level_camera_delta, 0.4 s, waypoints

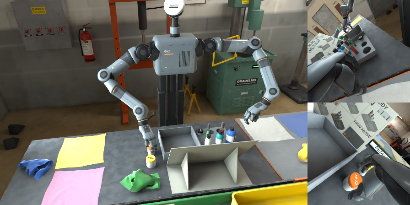R -50 898 1035, 0 100 0, 38 0 -93, 68, tips 17 4 124, 27 89 125, 6 89 125, -13 40 67. L 597 840 1181, 1 100 -1, 95 0 30, 44, tips 17 -16 124, 26 -77 125, 6 -77 124, -13 -41 66. Base. Camera 1782, -2 50 87, 100 4 0

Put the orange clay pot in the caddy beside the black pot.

R500510501500500500501t500500500i500500500r500501499 L500500500500500500499t500500500i500501500m500500500r500500500 B500500500
